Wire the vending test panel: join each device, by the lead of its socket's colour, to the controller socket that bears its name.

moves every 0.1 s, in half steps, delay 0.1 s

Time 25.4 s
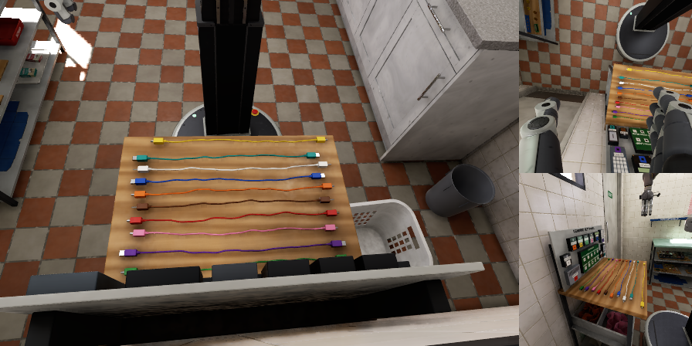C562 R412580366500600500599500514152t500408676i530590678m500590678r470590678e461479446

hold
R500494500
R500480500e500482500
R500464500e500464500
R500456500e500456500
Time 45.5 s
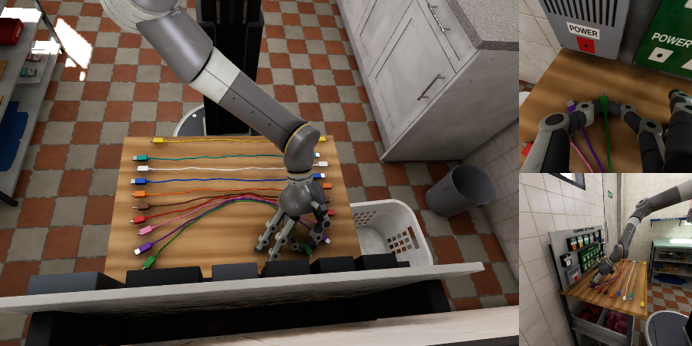C562 R553686301520573435405499469010t500481675i530609669m500514677r470616665e466573367

R476446499501510496500t500516494i500492504m500478490r500494504
R462442499501514496500t500510496i500493504m500486494r500494504
R443446493499518496500t500509497m500488496r500496503e456468518
R430458491500520498500t500511496i500496502m500485494r500497502e453476522
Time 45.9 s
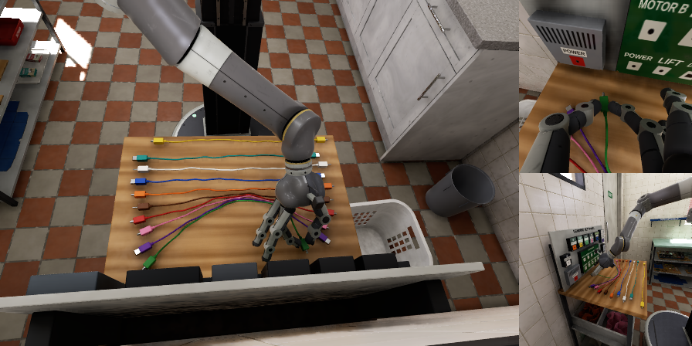C562 R547674301516573434402502478010t500481675i530600674m500514677r470606671e460565368

R425472486500520498500t500513495i500498501m500482492r500499500
R428480477500520500500t500515494m500479491r500502499
R439494468500520500500t500513495i500498500m500481492r500500499
R455504462500518500500t500511496m500485494r500498501
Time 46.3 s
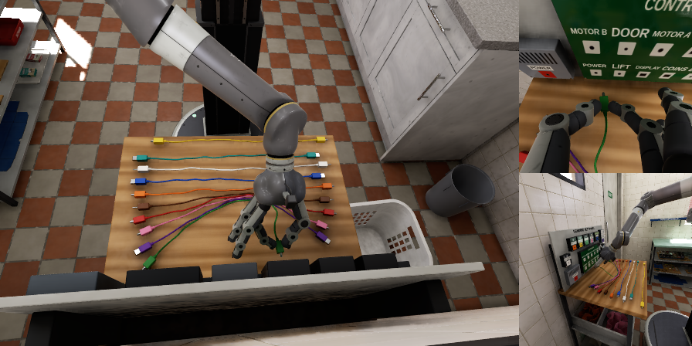C562 R530668297506573432400503494010t500481675i530597676m500514677r470606671e452560372

R475510463500514500500t500508497i500498501m500489496r500497501
R490512467500508500500i500499501r500495503e511516494
R497510478500504500500
R498506488i500499500r500495502
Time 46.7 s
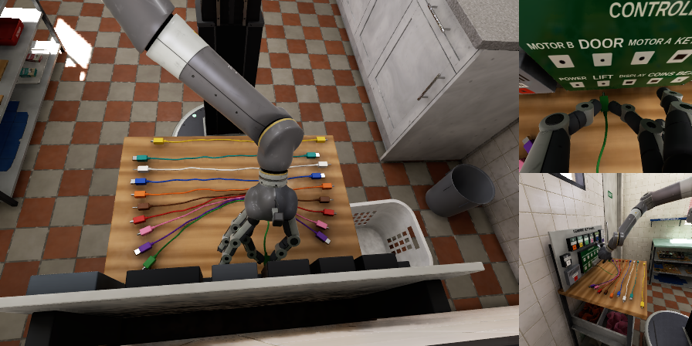C562 R525670289501573432400503503011t500481676i530595677m500515677r470602673e453562372

Rr500498501
hold
Rr500498501
R500500500
R500500498r500499500
R501500492r500499500
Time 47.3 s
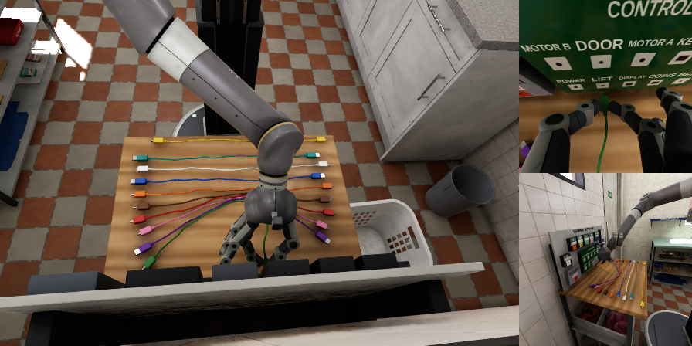C562 R525671288500573431400503503011t500481676i530594676m500515677r470597676e453562372

R502500486
R502500486r500498501
R502500488
R500500488
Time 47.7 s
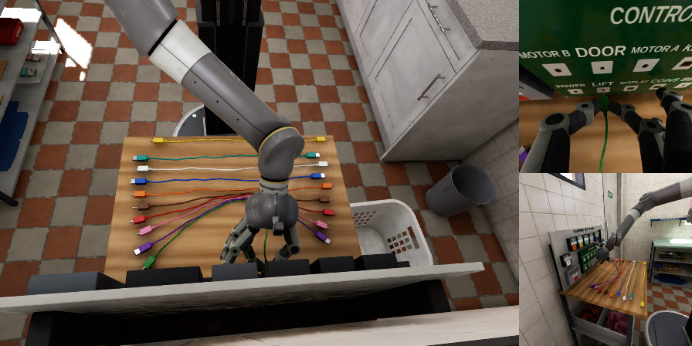C562 R526671285500573432400503503011t500481676i530594676m500515677r470596676e455562371

R500500488
R501500490
R498500488t500510496m500486494
Rt500512496m500483493
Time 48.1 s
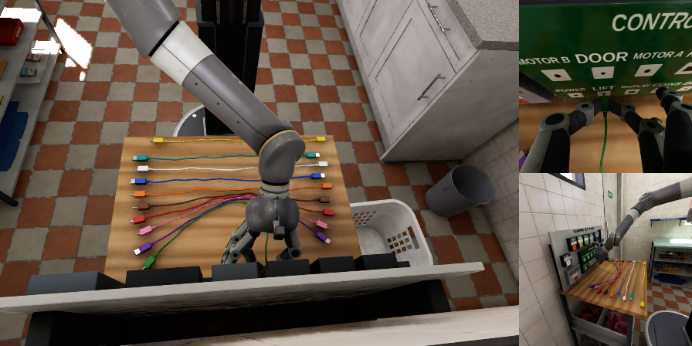C562 R526671284501573432400504503010t500481675i530594676m500515677r470595677e456562370

Rt500513495m500480491
Rt500515494m500477490
Rt500517493m500475488
Rm500474487
R499502490
R498502488
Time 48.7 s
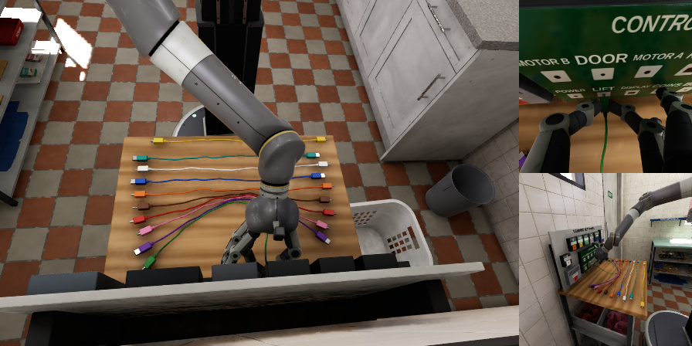C562 R526671283501573432400504503009t500482675i530594676m500515677r470595677e456562370

R498502484
R497504480
R495504478
R495504478
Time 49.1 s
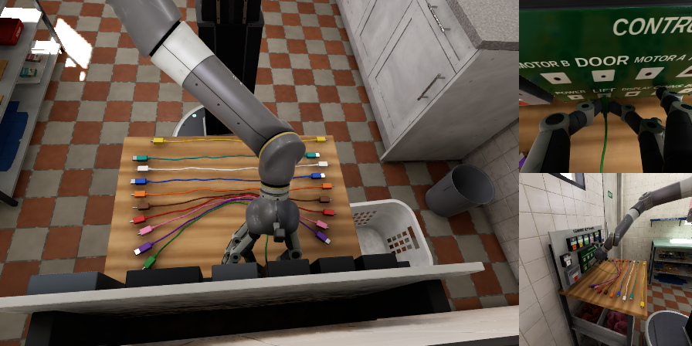C562 R526671283501573432400504503009t500482675i530594676m500514677r470595677e457562370

hold
hold
R498502488t500526488i500502499m500461478r500502499
R499500494t500524489m500464480r500501499
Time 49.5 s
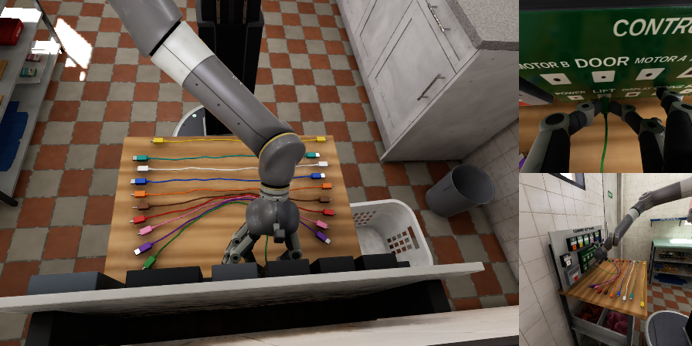C562 R526671282501573432400504503009t500482675i530594676m500515676r470595677e457562370

R501502496t500508497i500501500m500487495
Rt500499500i500499500m500501500r500499500
R499502494t500497500m500502500r500499501
Rt500496500m500503500
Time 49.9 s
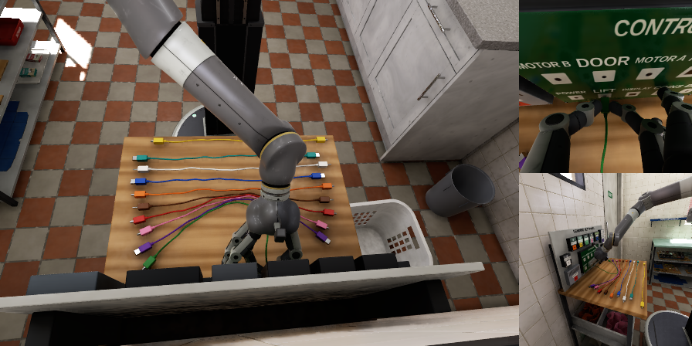C562 R526671283501573432400504503011t500482675i530596676m500516677r470595676e457562369

hold
hold
Rt500500499i500499501
R500502500t500501500
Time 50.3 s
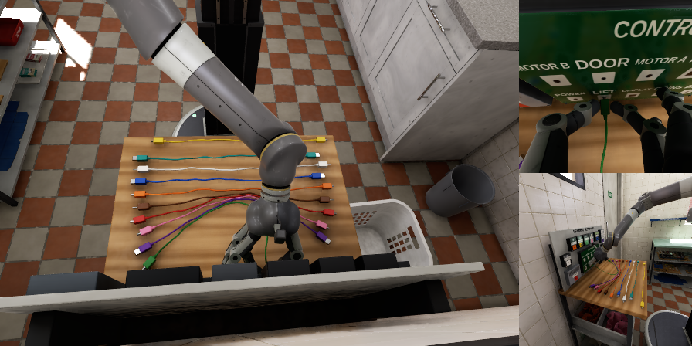C562 R526671282500573431400503503017t500478675i530595676m500519677r470595677e457562369

R497508506501502504500e502508500
R496514513501502508500e508512497
R497512510
R499504504
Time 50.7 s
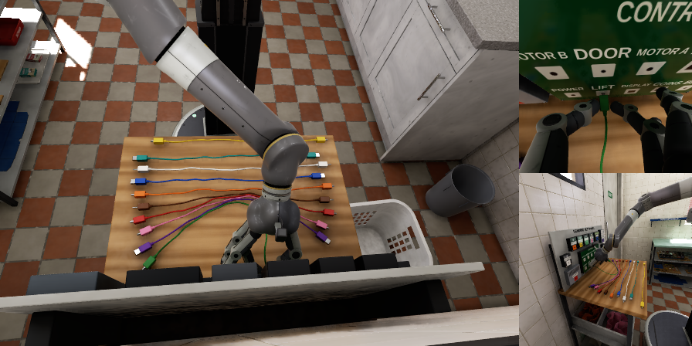C562 R526673284497573432400500504017t500478675i530594676m500519677r470595677e458563369

hold
Rt500498501i500531480m500499501r500530480
Rm500498501
Rm500497501
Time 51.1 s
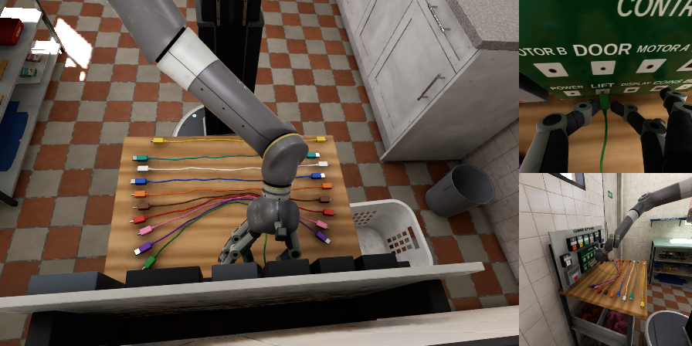C562 R525673284497573432400500504017t500478675i530608669m500518677r470608669e458564369

Rm500496500
Rm500495500
Rm500495500
Rm500499500
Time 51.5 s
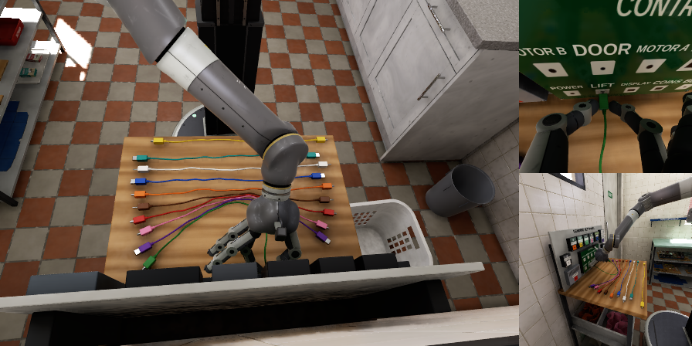C562 R525673284497573432400500504015t500477676i530625657m500515678r470624657e458564369

Rt500513495i500497503m500481491r500497503
Rt500527488i500493506m500463478r500493506
Rt500536480m500452465
R500500500t500535481i500492506m500454466r500492506
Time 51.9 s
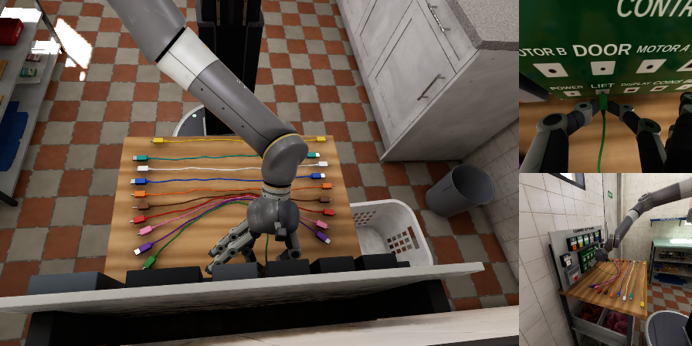C562 R525673284497573432400500504010t500478675i530622659m500511677r470622659e458564369

R499500492500502500500i500492506m500453466r500492506
R498498484t500534482i500492506r500492506
R497496478i500492505r500492505
R495496474t500533483i500492505r500492505
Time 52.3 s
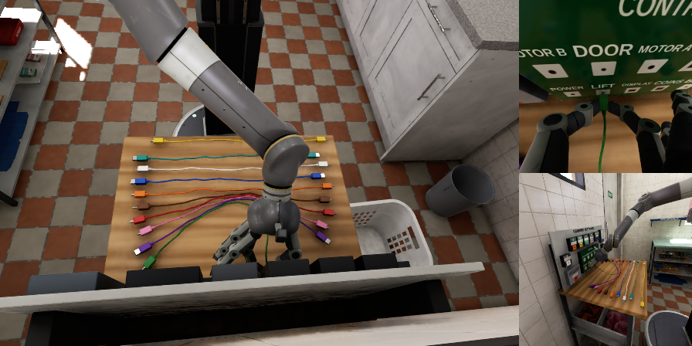C562 R526673283497574432400500505008t500480674i530612667m500512677r470611667e459564369

R494496471i500492505r500492505
R494496471i500492505r500492505
R495498476i500492505r500493504
hold
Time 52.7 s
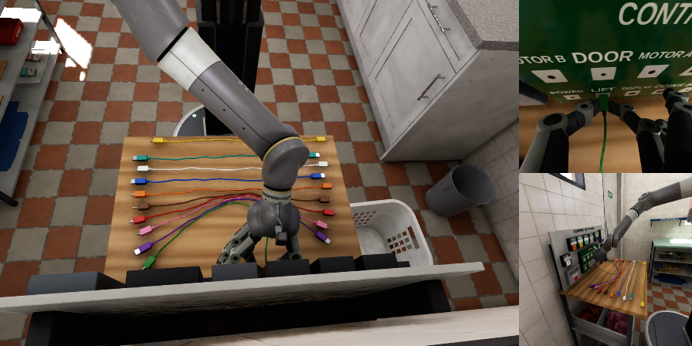C562 R526673282497574433400500504008t500480674i530602673m500512677r470602673e459563368

hold
R498500484t500518493i500500499m500473486r500500499
R501500492t500499500i500502498m500499500r500502499
R501500494t500498500m500501500r500502499
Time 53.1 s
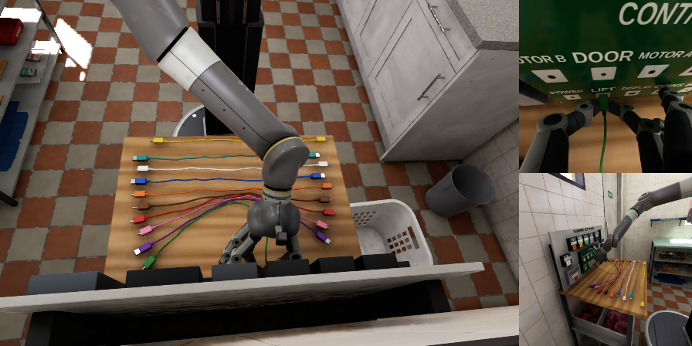C562 R526673282497574432400500505009t500480674i530598675m500513677r470599675e459563368

R500500498t500499500m500499500
R499496506t500499500m500500499
R498486518500502500500t500498500i500501500m500501500
R498472531500506500500m500501499e487488506
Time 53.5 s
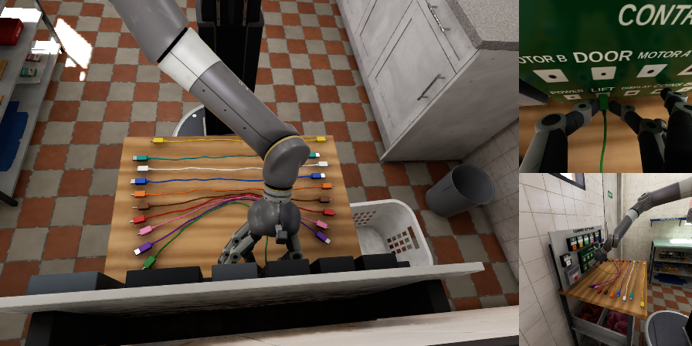C562 R525672283496573432400500505014t500477675i530600674m500515677r470601674e459563368

R495460539500512500500t500498499m500501499e481480509
R486456546500520500500t500499500i500509495m500506500r500509495e487478506
R476456550500528500500t500500501i500516490m500506501r500516490e487476506
R462464547500532500500i500516489m500506501r500516489e485486508
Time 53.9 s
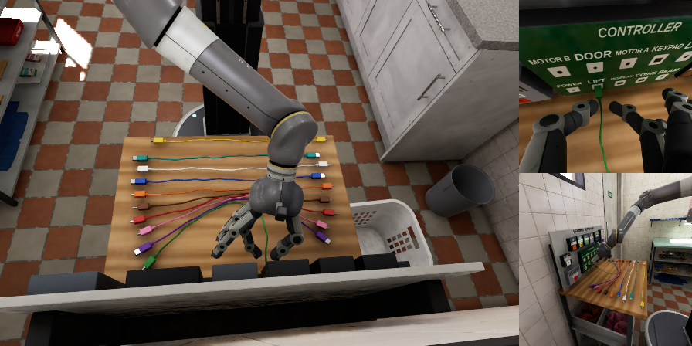C562 R523663292489573433401500517019t500476674i530605671m500518677r470605672e455559370

R447472543500536500500t500500501i500513490m500503501r500513491
R436484535500536500500t500500501i500509492r500510492
R427496528500536500500i500507494r500507494
R420506521500536502500r500504496e479504513
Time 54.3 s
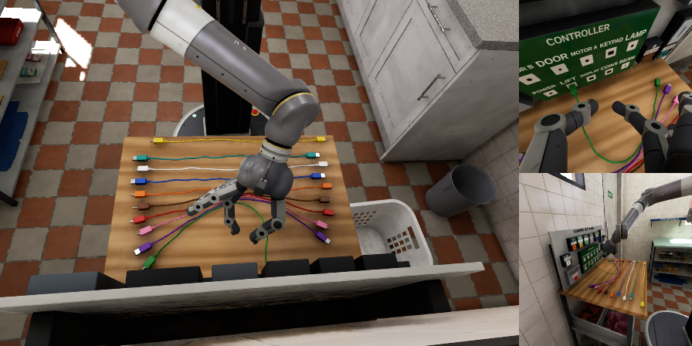C562 R510658301472573438409501542023t500476675i530621660m500522678r470622660e451555372

R417514515500536502500r500502498
R418520509500536500500
R422522504500536500500e491512507
R429526499500536500500e498520502
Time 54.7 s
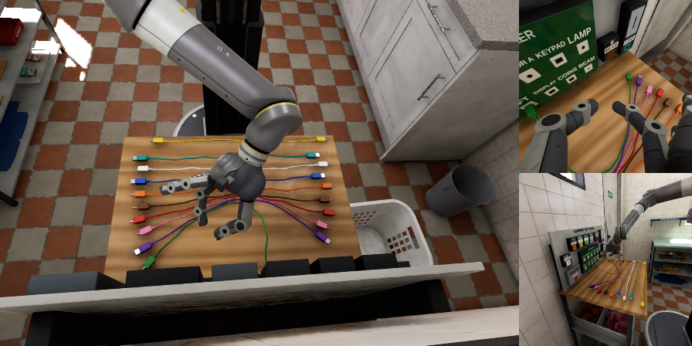C562 R492661304457573447424502565023t500476676i530624657m500522678r470625657e447556375

R441530494500534500500e506522497
R457528492500532502500e513522492
R469522492500526502500e519524489
R481516492500518500500
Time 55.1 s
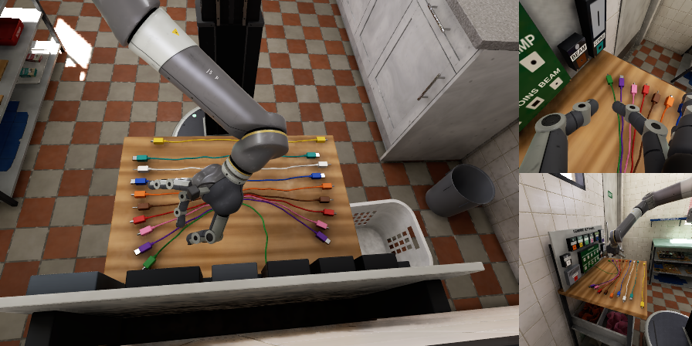C562 R480667303445573460442502582023t500476676i530624657m500522678r470625657e448561375

R489510495500512500500
hold
hold
hold
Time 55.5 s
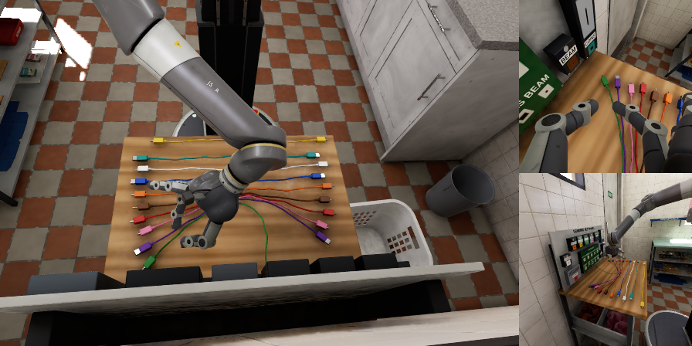C562 R478669303442573464449501586023t500476676i530624657m500522678r470625657e450564374

R500500500
R500500498
R493504495
R485510490500498500500
R474520483500494500500
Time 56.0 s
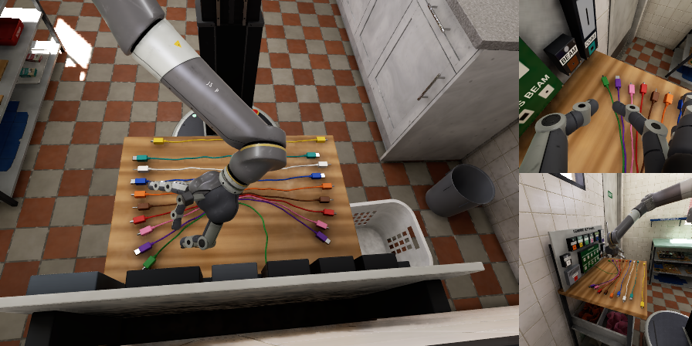C562 R478670302442573464449502586023t500476676i530624657m500522678r470625657e450564374

R463526477500492498500
R458528473500492498500e480520517
R456528472500492500500
R456530473500490500500
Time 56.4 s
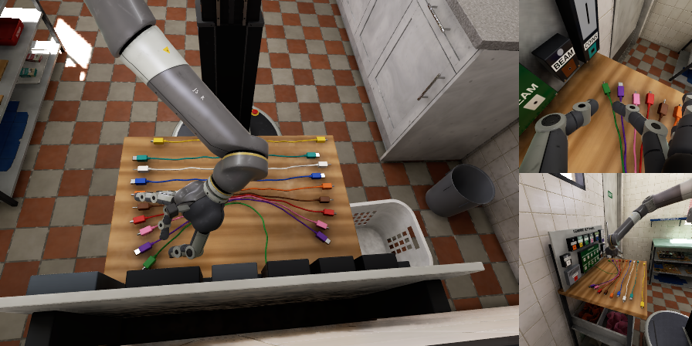C562 R471674298444573462445501584023t500476676i530624657m500522678r470625657e447567376

R460530475498490498500
R471528482
R480526486500496500500
R491522493
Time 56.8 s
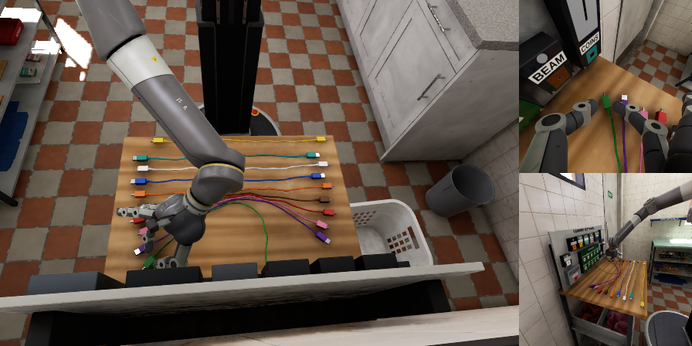C562 R461682292446573458440502580023t500476676i530624657m500522678r470625657e446570378

R498518500e502518502
R502518502e501518504
R502520502
R502518500r500494505
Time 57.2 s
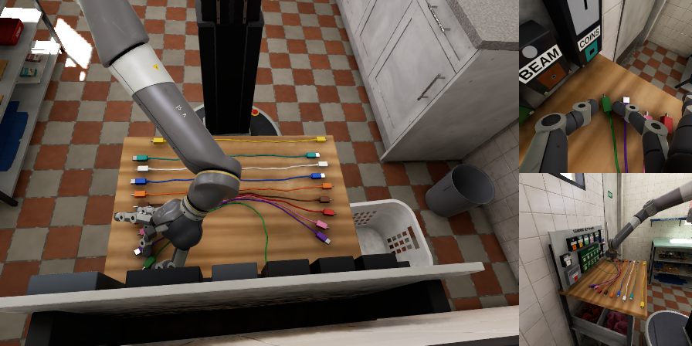C562 R460685291446573459439499579023t500476676i530624657m500522678r470629653e447573378

R502518502t500504500m500497500r500494506
R499516506t500505500m500496500
R497514508t500505500
R497512508t500505500m500497501r500494506
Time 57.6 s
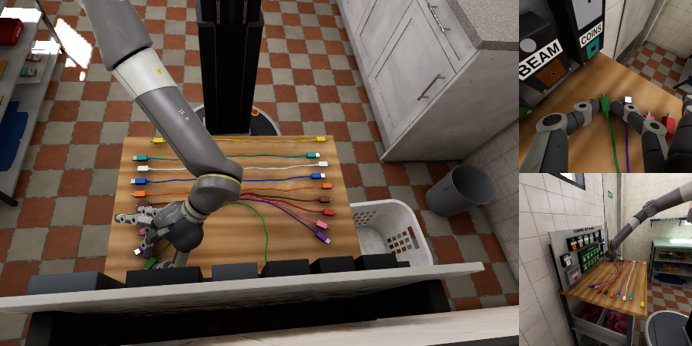C562 R460687290445574460438497579017t500478676i530624657m500519677r470631651e448574377

Rt500501500m500501501
Rt500507497i500497502m500490496r500493507
Rt500513494i500493506m500480490r500492508
Rt500518492i500492506m500473487r500491508
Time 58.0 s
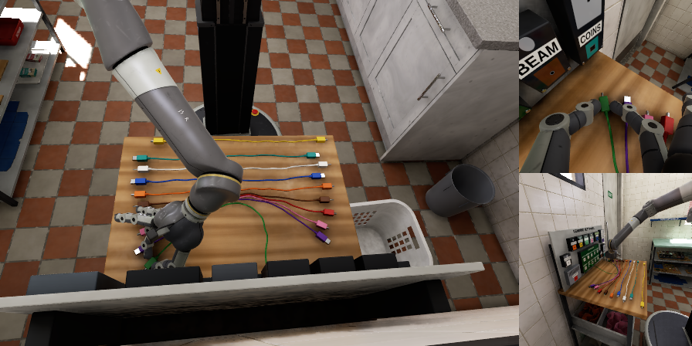C562 R460687291445574460438497579014t500480676i530624657m500517678r470630652e448574377

Ri500492506m500475488r500490509
Rt500517493i500492506r500491508
R498504502i500492505r500493507
R500494500i500492505
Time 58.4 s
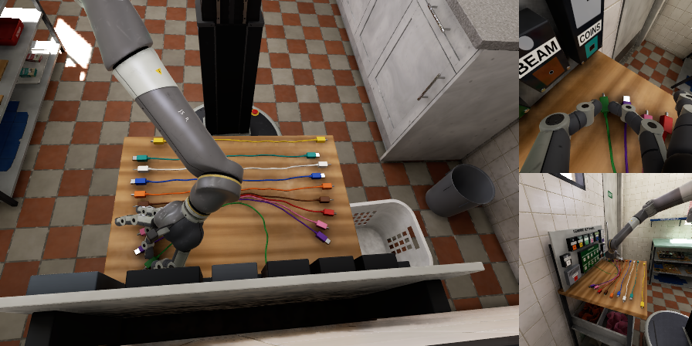C562 R460687291445574461439496579009t500482675i530614665m500514676r470628653e448574377

R504484499i500492505
R510478501i500492505r500492507
R518486502i500492504r500492507
R524496501t500512495i500492504m500483493r500492506
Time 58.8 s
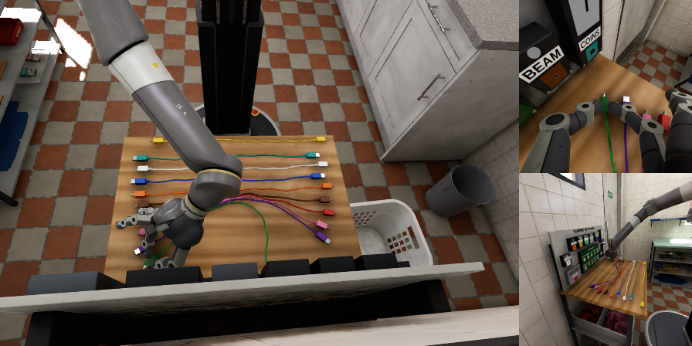C562 R460684291446574459439499579009t500482675i530606670m500515676r470624658e446571378

R520510501t500507497i500492504m500491497r500492506e506514499
R512520500t500509497m500488496r500492506
R502518500t500507498m500490497r500492505
R500512500t500505498m500492497r500494504
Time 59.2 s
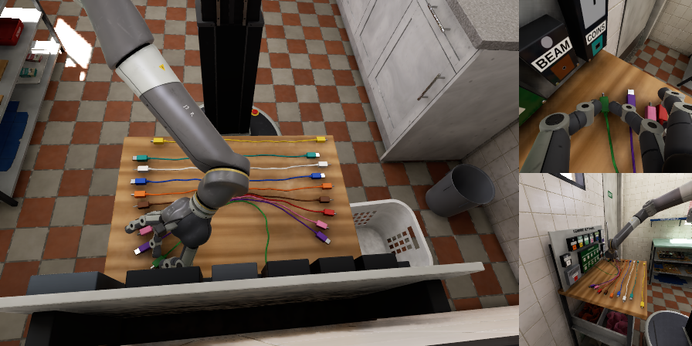C562 R465685291447573458439501579010t500482675i530597675m500515677r470614665e448573377

Rt500502499i500501499m500497499r500498502
Rt500499500i500502499m500501500r500499500
Rt500498500m500502500
Rt500497500m500503500r500496503
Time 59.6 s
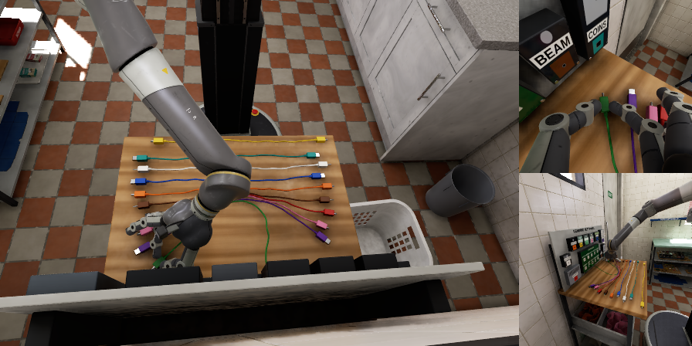C562 R465686291446573459439499579012t500481676i530595676m500516677r470616665e449574376

Rt500496500m500504500r500499500
Rt500494500i500513493m500506500r500505496
Ri500520488m500506500r500507494
Ri500520488r500508493
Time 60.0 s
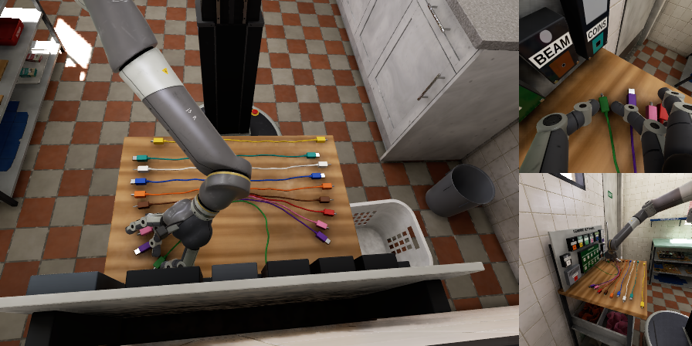C562 R465686291446574459439499579020t500477676i530598674m500520677r470614666e449574376

Rt500498500i500516489r500508493
Ri500510493m500501501r500508493
Ri500507495r500508492
Rr500504495
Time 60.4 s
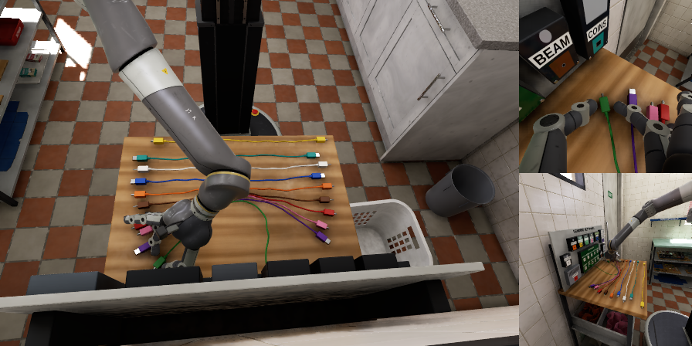C562 R465686291446573458439500579028t500473676i530621660m500525678r470619662e449574376

Rr500503496
Ri500501499r500503496
Rm500499500r500507493
R500496500t500505499i500500499m500492498r500504497
R500488502t500511497i500497502m500483494r500499500
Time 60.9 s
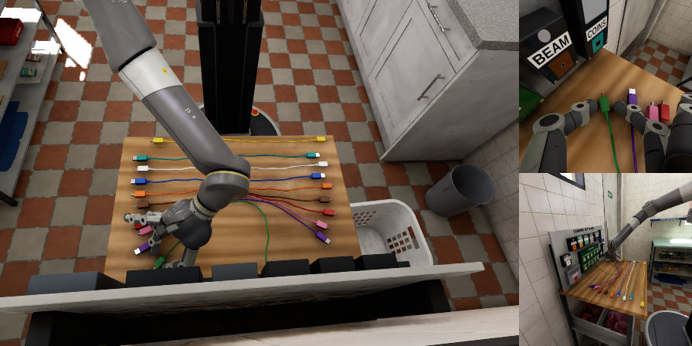C562 R465686291446573458439500579028t500473676i530623658m500524678r470622660e449574376

R503470506t500517494i500494505m500474489r500494505
R507456509t500499501i500503497m500504502r500502498
R514454514i500508493e485472506
R519464522i500511491m500516506
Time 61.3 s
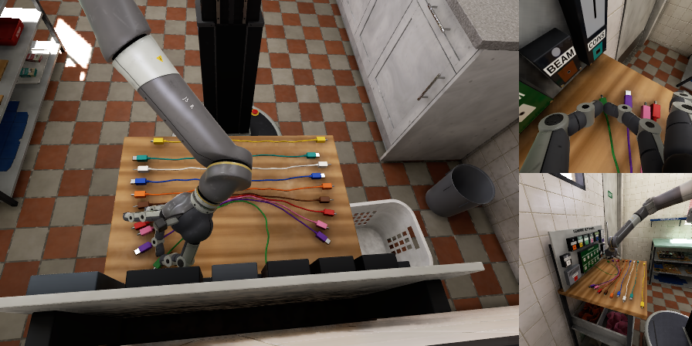C562 R466679293447573457439502579005t500482673i530616664m500511674r470621660e447569377

R519480520
R516498514i500505496
R509508507
R502510502
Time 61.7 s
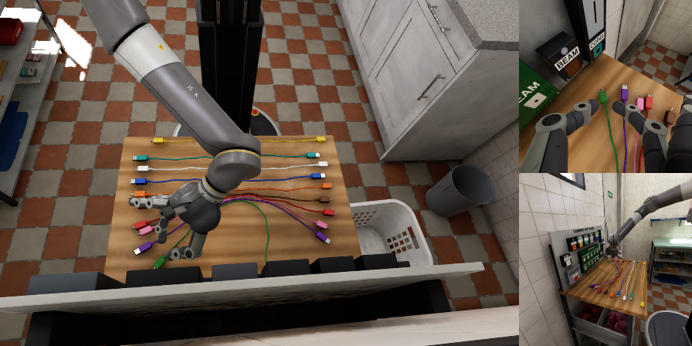C562 R470676297447573457439502579022t500476676i530626656m500522678r470624657e445566377

R500508498
hold
R500500500
hold
hold
